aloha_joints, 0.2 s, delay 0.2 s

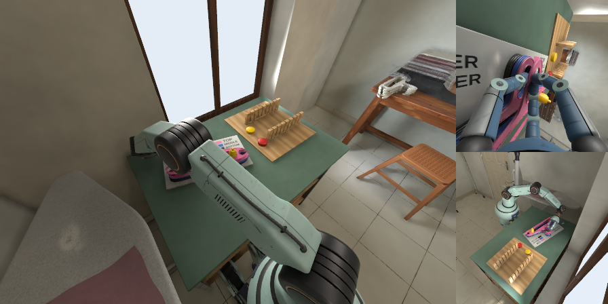R joints -15 54 64 120 -82 -23, 589 -49 73, 1 -86 -52, -43 -47 77, 2, tips 0 -13 148, 7 3 147, -3 6 145. Torso joints 182. Base. Camera 40 163 668, 52 -40 -75, -61 -80 0
[-0.259, 0.951, 1.118, 2.102, -1.434, -0.404, 0.01, 0.000, -0.013, 0.148, 0.007, 0.003, 0.147, -0.003, 0.006, 0.145, 0.182, 0.000, 0.000, 0.000]

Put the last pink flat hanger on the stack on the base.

[-0.257, 0.943, 1.130, 2.104, -1.422, -0.398, 0.10, 0.000, -0.020, 0.147, 0.014, 0.007, 0.147, -0.011, 0.009, 0.145, 0.182, 0.000, 0.000, 0.000]
